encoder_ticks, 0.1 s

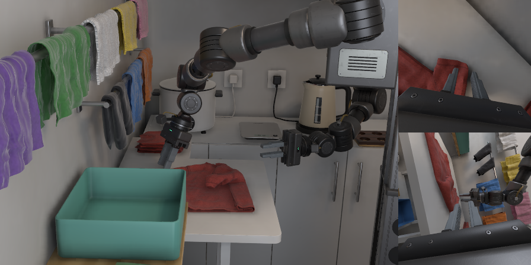R joints -19 24 -60 106 29 15 93, 300 -38 80, 83 56 0, 0 0 100, 20. L joints 76 -11 -122 51 -67 -17 21, 602 59 41, 31 27 -91, 67 -74 1, 30. Torso joints 904. Base. Camera 136 1589 645, 22 -93 -30, -97 -23 1
1837,2326,1368,3249,2381,2217,3109,20,2910,1918,664,2630,1287,1859,2291,30,904,0,0,2048

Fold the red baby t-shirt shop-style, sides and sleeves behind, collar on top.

1837,2326,1368,3249,2381,2217,3108,20,2956,1970,706,2794,1225,1820,2380,40,904,0,0,2048
